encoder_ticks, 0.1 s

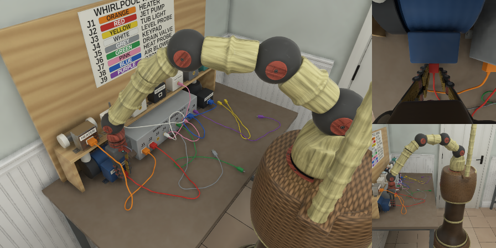R joints -23 55 24 64 -1 37 21, 672 277 890, 0 -1 -100, 6 -100 1, 27. Torso joints 416. Base. Camera 1 693 1777, 48 -60 -64, -78 -62 -1
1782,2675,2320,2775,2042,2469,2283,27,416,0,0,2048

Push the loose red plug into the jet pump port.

1784,2685,2313,2762,2041,2477,2282,0,416,0,0,2048
